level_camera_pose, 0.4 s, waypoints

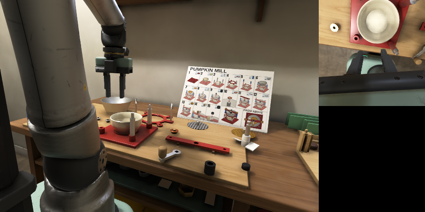R -146 129 609, 0 100 0, 99 0 -14, 38. Base. Camera 1117, 1 26 97, 100 -5 0
R464532402500600500599500486038 B500500500

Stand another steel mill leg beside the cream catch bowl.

R442530415500600500599500486038
